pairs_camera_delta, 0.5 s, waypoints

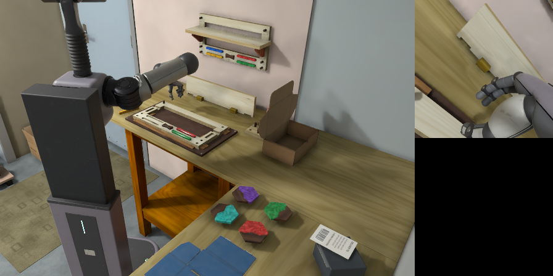R -167 -221 1796, 0 84 54, 72 -37 58, 36, tips 12 15 105, 20 64 105, 5 64 105, -8 34 55. Base. Camera 1728, 1 -85 -53

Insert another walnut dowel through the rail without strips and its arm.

position x=+199 y=+51 z=-79 rotation rx=+0.3 ry=+16.5 rz=+8.7 grip=-1 thumb thumb_x=+0 thumb_y=+0 thumb_z=+0 index index_x=+0 index_y=+0 index_z=+0 middle middle_x=+0 middle_y=+0 middle_z=+0 ring ring_x=+0 ring_y=+0 ring_z=+0 | base forward=+0 left=+0 turn_left=+0.0
